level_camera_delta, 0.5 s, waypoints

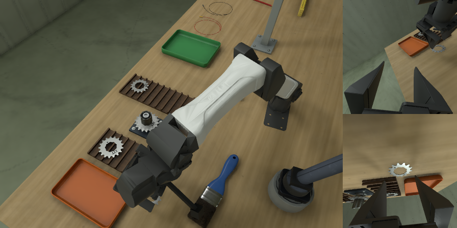R -60 633 246, -45 87 22, -41 2 -91, 72. L -89 557 31, -67 26 70, 70 55 46, 75. Camera 665, -1 79 61, 100 1 0

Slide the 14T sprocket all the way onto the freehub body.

R498505499
